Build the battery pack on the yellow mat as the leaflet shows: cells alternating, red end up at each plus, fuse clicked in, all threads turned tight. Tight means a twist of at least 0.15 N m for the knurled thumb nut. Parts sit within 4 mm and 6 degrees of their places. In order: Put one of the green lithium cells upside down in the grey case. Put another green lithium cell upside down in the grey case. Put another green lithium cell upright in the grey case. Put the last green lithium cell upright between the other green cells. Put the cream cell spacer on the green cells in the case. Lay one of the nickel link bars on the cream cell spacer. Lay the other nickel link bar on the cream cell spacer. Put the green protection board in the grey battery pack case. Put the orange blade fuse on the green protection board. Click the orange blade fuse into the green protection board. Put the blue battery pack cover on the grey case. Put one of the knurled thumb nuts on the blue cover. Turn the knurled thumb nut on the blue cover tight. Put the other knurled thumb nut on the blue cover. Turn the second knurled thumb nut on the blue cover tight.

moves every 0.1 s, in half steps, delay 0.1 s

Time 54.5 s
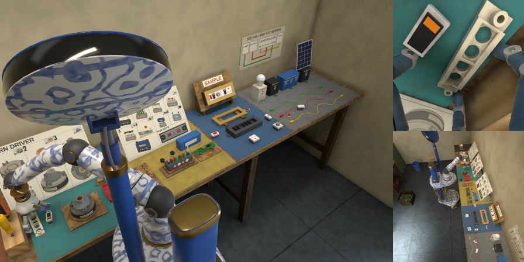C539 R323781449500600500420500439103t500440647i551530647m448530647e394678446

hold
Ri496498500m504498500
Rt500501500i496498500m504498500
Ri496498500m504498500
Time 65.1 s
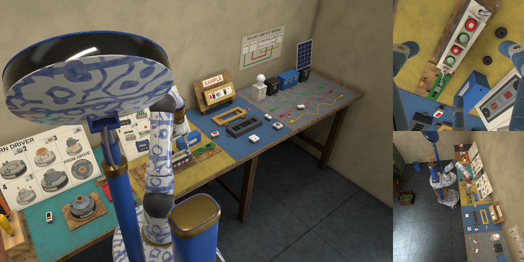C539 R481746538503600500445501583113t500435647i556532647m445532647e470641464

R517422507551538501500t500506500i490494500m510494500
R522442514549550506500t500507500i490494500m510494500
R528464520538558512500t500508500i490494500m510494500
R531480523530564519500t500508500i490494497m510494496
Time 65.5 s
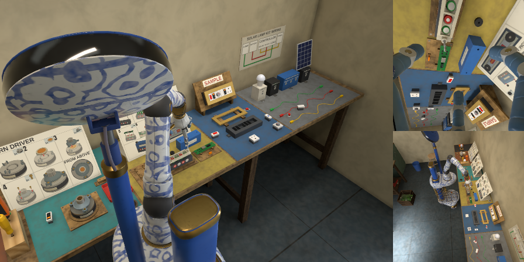C539 R484732540506595531468473591093t500441647i546526647m455526647e469633450

R531486523526566525500t500508500i490494493m510494492
R531486521526562527500t500508500i490494489m510494488
R528484520529554524500t500509498i490494489m510494490
R524486515531544521500t500511492i490495492m510494493
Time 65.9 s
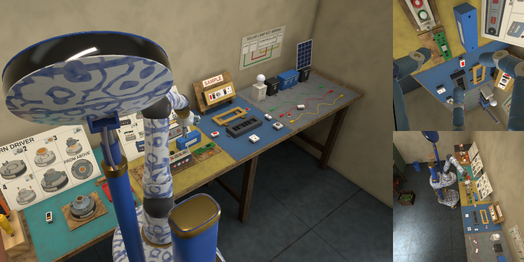C539 R491728545510588546518453586066t500451647i533519640m468518639e468632447

R516488509525530517500t500512489i491495496m510495497
R513492506517518511500t500512489i492496499m506497499
R505496502508508506500t500511493i495497500m504498500
Rt500508496
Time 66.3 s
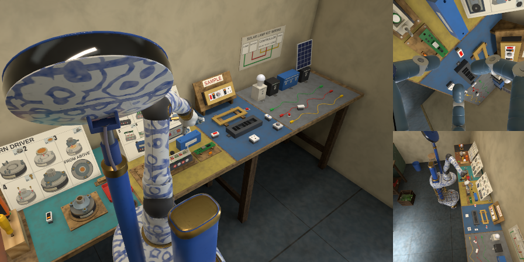C539 R495725548512580559545442568037t500468635i521512633m479512633e469631444

R500498500t500506499
Rt500505500
Rt500499501
Rt500503500 B500498500
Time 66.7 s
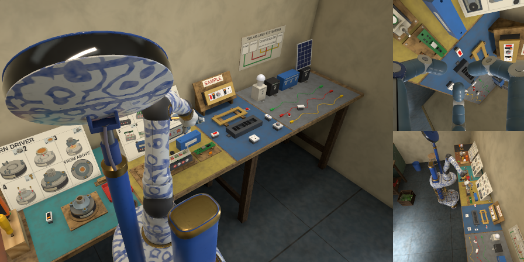C539 R495725548512579560545442568030t500476633i519511633m481511633e469631444

B500494500
B500489500
B500485500
B500480500
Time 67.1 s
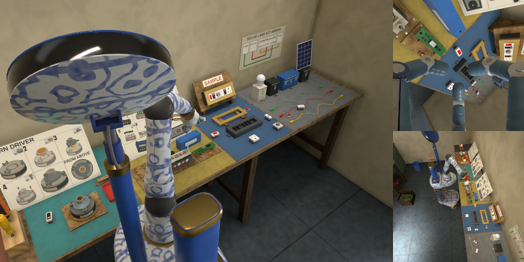C539 R498725550512579560545442568028t500478633i519511633m481511633e473631447

B500476500
B500473500
B500470500
B500466500
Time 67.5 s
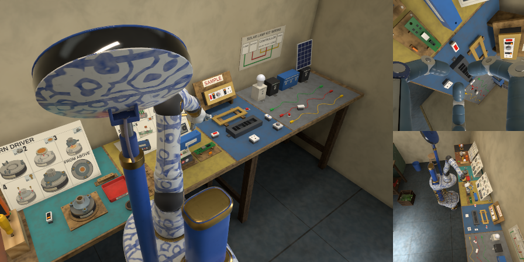C539 R505725556512579560545442568028t500478633i519511633m481511633e479631452

B500462500
B500458501
B500456501
B500453500
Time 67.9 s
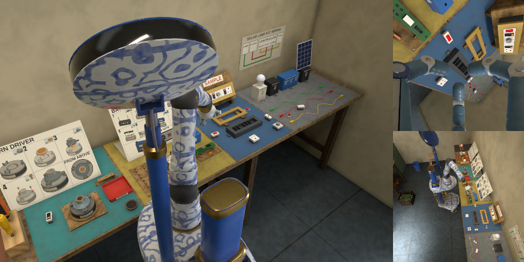C539 R518725565512579560545442568028t500478633i519511633m481511633e492631461

B500451500
B500448500
B500446500
B500445500
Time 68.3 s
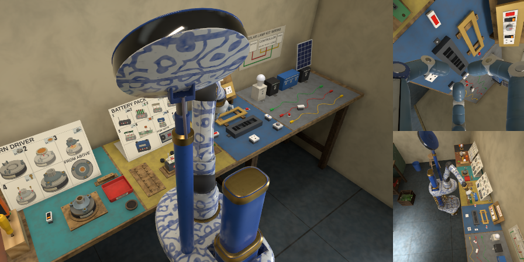C539 R538725579512579560545442568028t500478633i519511633m481511633e515631477

B500443500
B500441500
B500442501
B500441501
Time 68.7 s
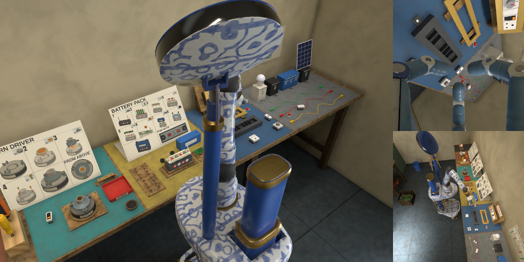C539 R556725592512579560545442568028t500478633i519511633m481511633e530631487

B500441500
B500441500
B500440500
B500441500
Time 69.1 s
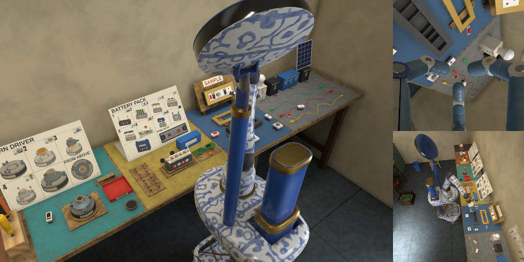C539 R576725606512579560545442568028t500478633i519511633m481511633e550631502

B500444500
B500444501
B500446501
B500448500
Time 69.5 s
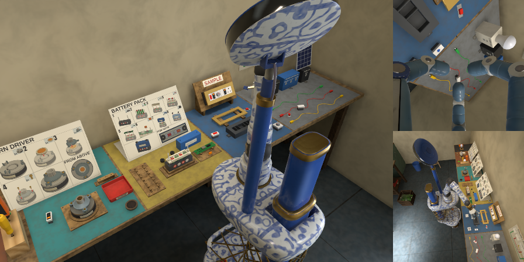C539 R598725622512579560545442568028t500478633i519511633m481511633e575631520

B500450500
B500453500
B500455500
B500458500
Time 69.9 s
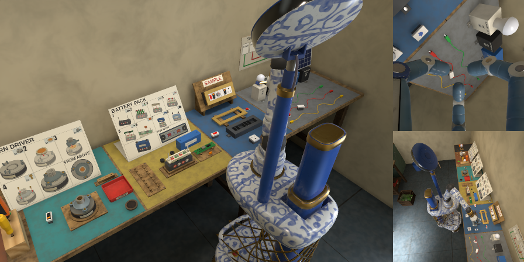C539 R616725635512579560545442568028t500478633i519511633m481511633e592631532

B500461500
B500465500
B500469500
B500472500
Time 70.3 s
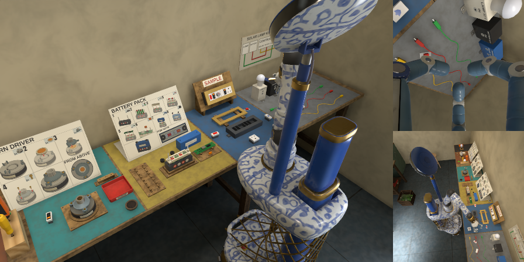C539 R628725643512579560545442568028t500478633i519511633m481511633e602631539

B500476500
B500480500
B500484501
B500488501
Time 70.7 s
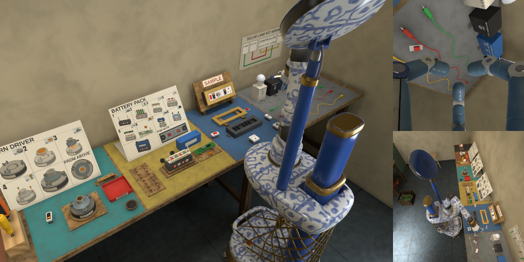C539 R637725650512579560545442568028t500478633i519511633m481511633e612631546

B500493500
hold
hold
hold
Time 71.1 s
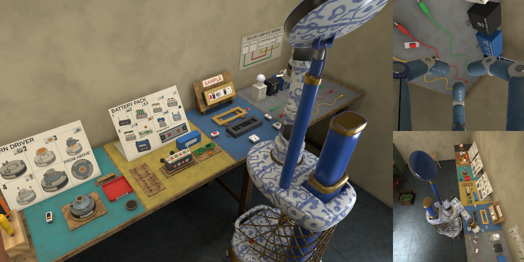C539 R639725652512579560545442568028t500478633i519511633m481511633e613631547

R504506501496508506500
R511514500490516514500
R517524500486528522500
R525532498485538529500
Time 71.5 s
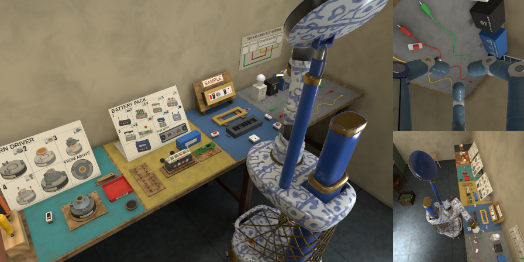C539 R640727651511583555554449566028t500478633i519511633m481511633e613633551

R527540497488548532500
R532546495493556530500
R534554494504560528500
R533560493509560526500
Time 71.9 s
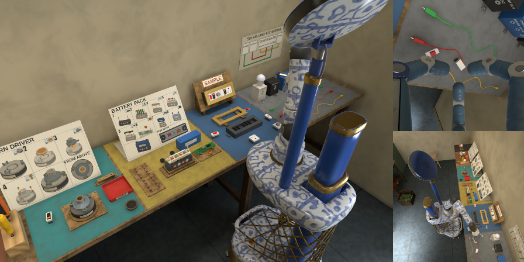C539 R646736650511588545585468543028t500478633i519511633m481511633e614637559

R533570493498558526500
R528576495482552527500
R522582501464540525500
R516582503451528523500
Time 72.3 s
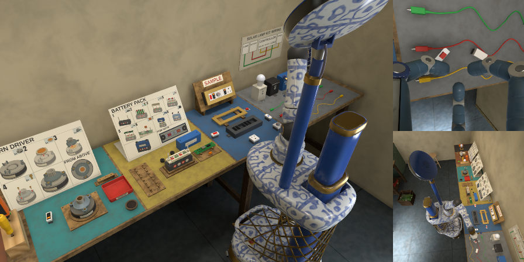C539 R653752649510593535599487505028t500478633i519511633m481511633e613646574

R511582502450520520500
R509580501458512514500
R504564501475506509500
R500546500
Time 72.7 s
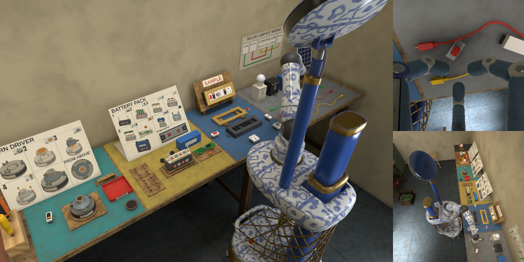C539 R655768648501600504600499494028t500478633i519511633m481511633e615661589

R499524498
hold
hold
hold
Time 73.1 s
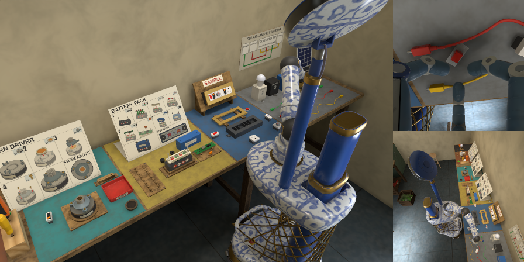C539 R655774648500600500600500493028t500478633i519511633m481511633e616666592

hold
hold
R501500502
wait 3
R499520503m501499500
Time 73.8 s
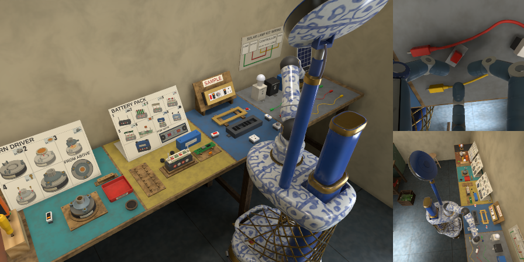C539 R655774648500600500600500493028t500478633i519511633m481511633e616666592

R496542506500498500500
R496546506
R497536503500498500500
R498520501
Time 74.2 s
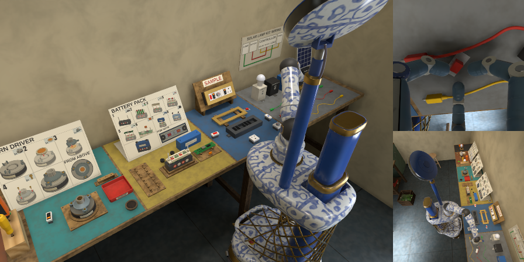C539 R654781649500600500600500494027t500478633i519511633m481511633e617670594

hold
hold
Rt500505500i495497500m505498500
hold
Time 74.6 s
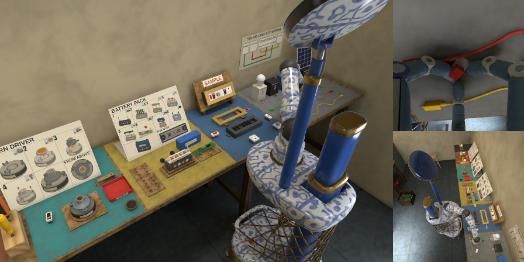C539 R654783649499600500600501495027t500479632i519511633m482510633e617672595

Rm505497500
Rt500504500i495497500m504497500
Ri495497500m504497500
Rt500500499i499499499m501499499
Rt500501498i496498496m504498496
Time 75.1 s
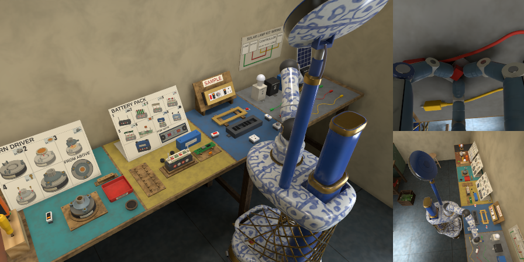C539 R654783649499600500600501495015t500484633i514508634m487508634e617672595

Rt500502498m505497496
Rt500504498i495497497
Ri496497498
hold
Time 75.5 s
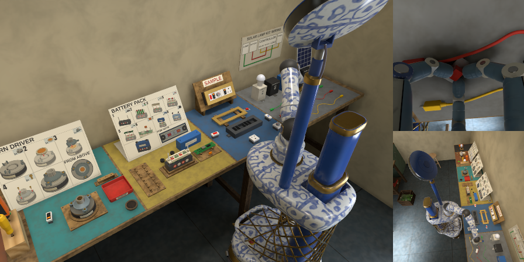C539 R654783649499600500600501495014t500483632i513507632m488507632e617672595

Rt500503499
hold
R500492500
R500476500
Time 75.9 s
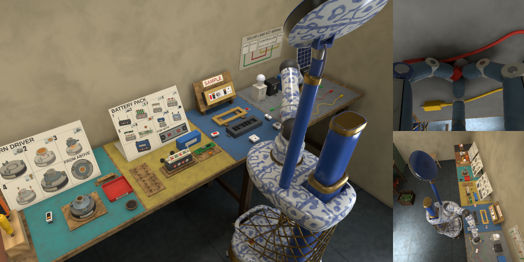C539 R654783649499600500600501495014t500483632i512507632m488507632e617672595

R500454500502500499500
R497430499506500498500
R493408498519496493500
R485388499538492487500
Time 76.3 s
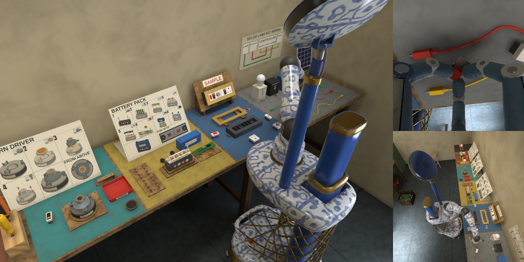C539 R654771650501600504600499495014t500483632i512507632m488507632e616666592

R470386500553486482500
R453396504558480478500
R434418498553474477500t500504498m504496498
R416448485542468481500i499498500
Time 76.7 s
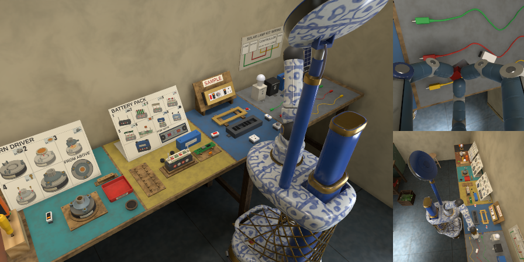C539 R644747651512588547598483507012t500484633i510506631m489508632e611639564

R407468471528466484500
R402484456511466488500t500504497i500499500m502495497
R394496444497464491500
R390502439487464494500
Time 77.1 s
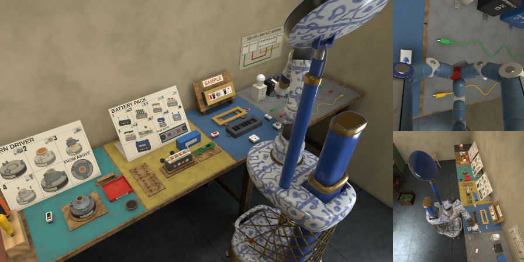C539 R625743644507580559593473526011t500484632i511505632m489507633e614633553

R392504438480464496500
R392504438473464497500
R392506438471464495500
R392504438473464495500
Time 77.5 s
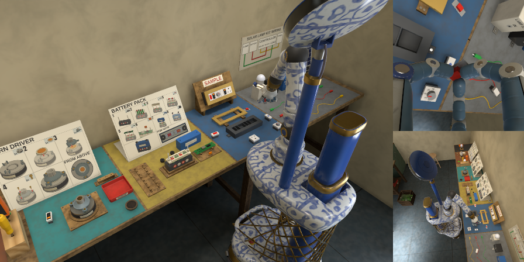C539 R599744629495589545579476557011t500484632i511505632m489507633e603630542

R392504438475464494500
R394502438479466495500
R393502436483466495500i500501501m503494497
R395500435488466496500
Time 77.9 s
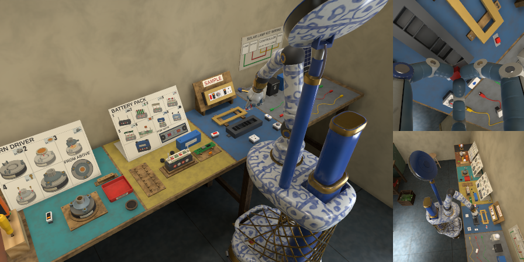C539 R575744615489595530560482578011t500484632i511505632m489507633e599630538

R394500433491464499500
R395500431494464500500i497499497m503495497
R397498430498466501500
R397498428501466502500t500504498i498499498
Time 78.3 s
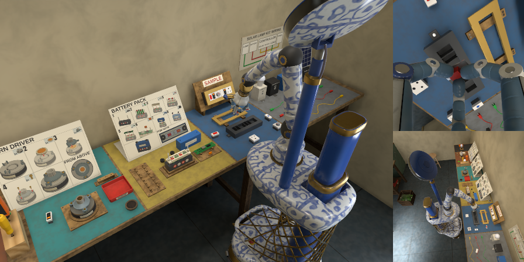C539 R555745602485596523540485590011t500484632i510506631m489507633e597630536

R398498427504466505500
R400498427505464509500i500499500
R400496425506464513500
R400496425510464516500
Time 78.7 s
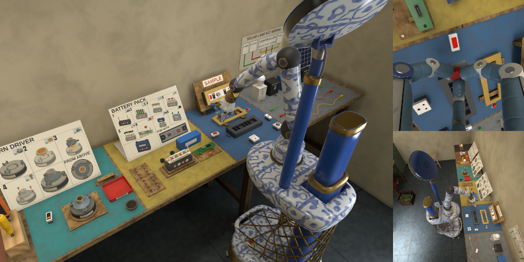C539 R530744585473594522513481597011t500484632i510505631m489507633e593630532

R402496424512466517500
R403494423514466521500
R402494424514464523500
R402496424510464516500
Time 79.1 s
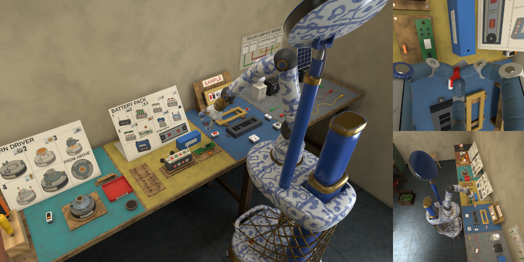C539 R508743569455587522490471595011t500484632i510505631m489507633e588631529

R399500423503464501500
R398506425495464472500
R409508428489464451500
R434510421488464443500t500504498i501501501
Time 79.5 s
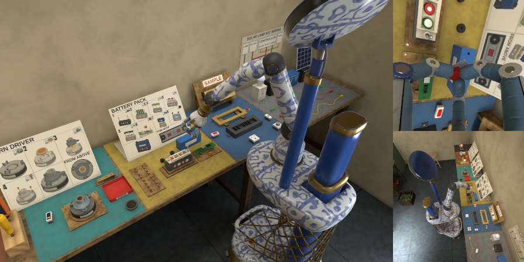C539 R488744552467594508461478589011t500484632i510505631m489507633e572637529

R460520423490464446500t500503498m502496497
R478540429493466456500t500504498m503495497
R489556449495476468500i498499498
R497554473497488484500t500503498i499500499m502497498
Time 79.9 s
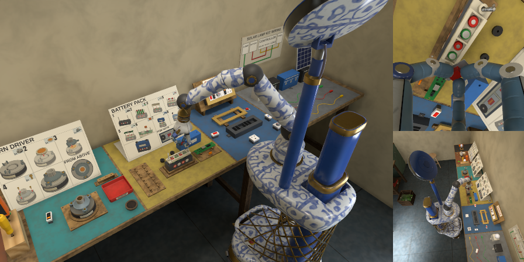C539 R482752537500600499437501578012t500484632i511506631m488507633e554650529

R502540493t500502498
R503520501t500503498i501501501
hold
R500500500i499500500
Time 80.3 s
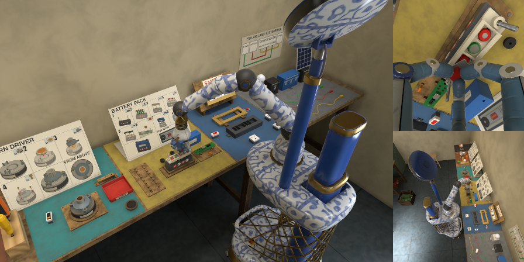C539 R483757536501600498436502577012t500484632i510506631m488507633e552653529

hold
R499500503500490500500
R496506508500468500500i501500500
R495512510500452500500
